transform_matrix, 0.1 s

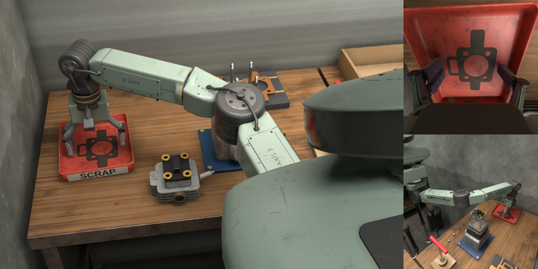R 811 310 14, 0 1 -100, -10 -99 -1, 110. Base. Camera -133 288 846, 73 -19 -66, -26 -97 -2
matrix: 0.995 -0.101 0.001 0.811 -0.101 -0.995 0.005 0.310 0.001 -0.005 -1.000 0.014; gripper: 0.110
base: 0.000 0.000 0.000

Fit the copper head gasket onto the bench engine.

matrix: 0.995 -0.101 0.001 0.811 -0.101 -0.995 0.005 0.310 0.001 -0.005 -1.000 0.021
